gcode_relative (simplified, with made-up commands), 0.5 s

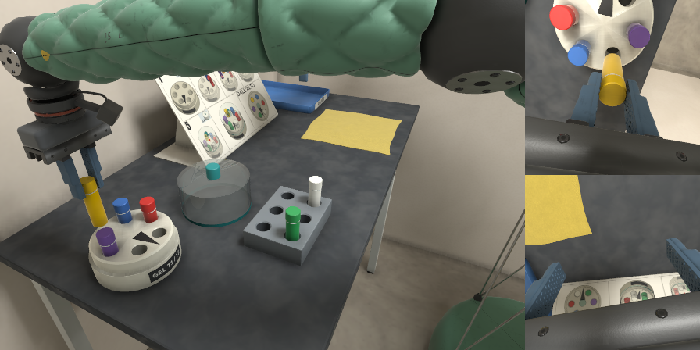R 760 26 229, 0 0 -100, 0 100 0, 110. L 984 568 168, 0 0 -100, 11 99 0, 25. Base. Camera 541 895 474, 32 -78 -53, -93 -37 -3

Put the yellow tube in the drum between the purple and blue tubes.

T1 G91 G1 X0.0 Y-0.1 Z0.0
T2 G91 G1 X0.1 Y-0.4 Z-50.5 A0.0 B0.0 C0.0 S21.5
